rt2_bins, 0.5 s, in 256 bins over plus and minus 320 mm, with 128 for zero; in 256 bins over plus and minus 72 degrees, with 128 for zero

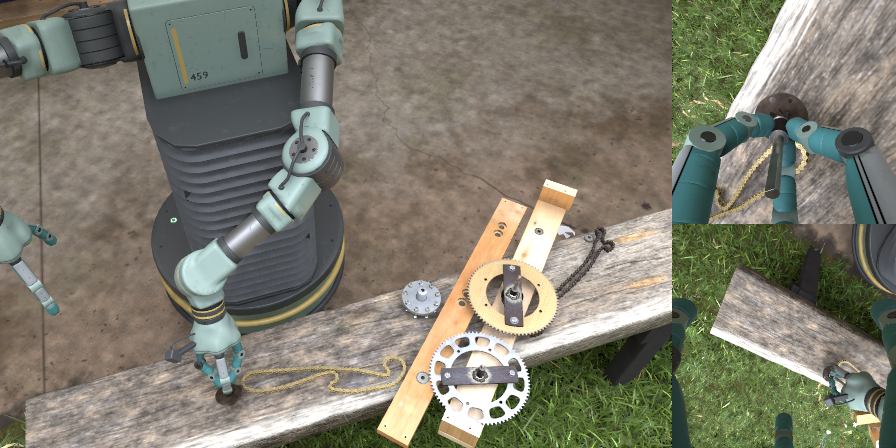R 439 -401 343, 0 0 -100, 0 100 0, 142, tips 0 -82 147, 71 41 147, -71 41 147. L 582 -137 74, 45 -4 -89, -43 -88 -18, 10, tips 0 10 146, 15 -9 147, -10 -4 146. Camera 1134 -75 1196, -60 18 -78, 29 96 -1

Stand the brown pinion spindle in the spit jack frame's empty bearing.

0 128 128 128 128 128 128 0 128 128 128 128 128 128 128 128 128 126 135 141 128 128 128 255 128 127 127 126 129 127 129 129 127
